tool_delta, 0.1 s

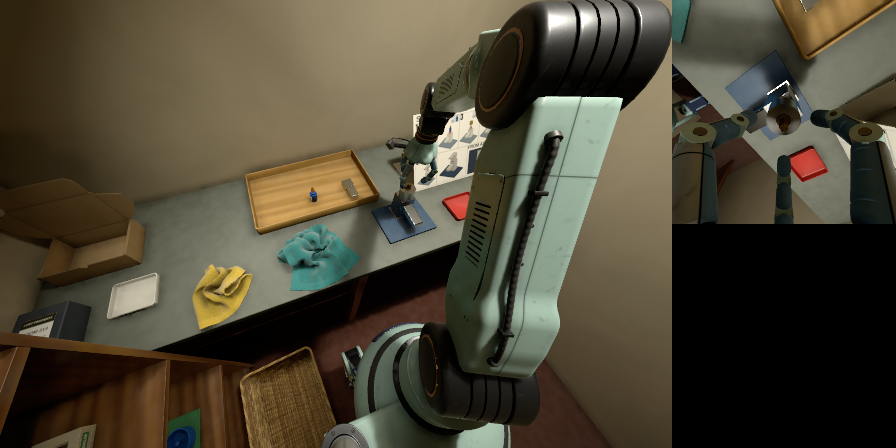R 246 528 540, 0 100 1, 67 0 74, 69, tips 0 -42 147, 37 21 147, -37 21 146. Base. Head -18 56. Camera 1544, 0 83 56, 100 0 0

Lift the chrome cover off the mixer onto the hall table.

R496500504500499507500i500500500m500500500 B500500500
